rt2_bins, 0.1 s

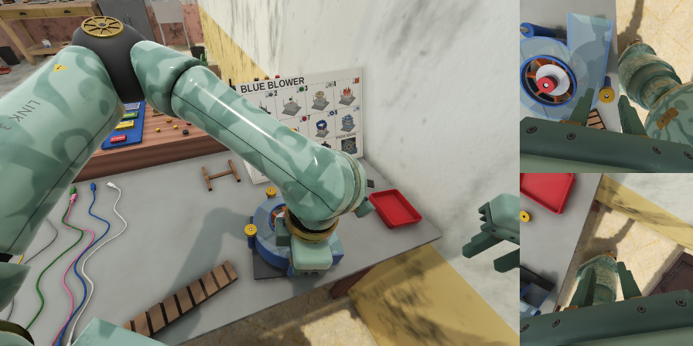R 390 -320 175, 0 0 -100, -30 -95 0, 34. L 318 -6 148, 0 0 -100, -96 -27 0, 39. Base. Head 15 46. Camera 155 21 526, 67 18 -72, 26 -97 0

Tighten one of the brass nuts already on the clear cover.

0 128 128 128 128 128 128 176 128 128 126 128 128 128 164 128 128 128 128 128
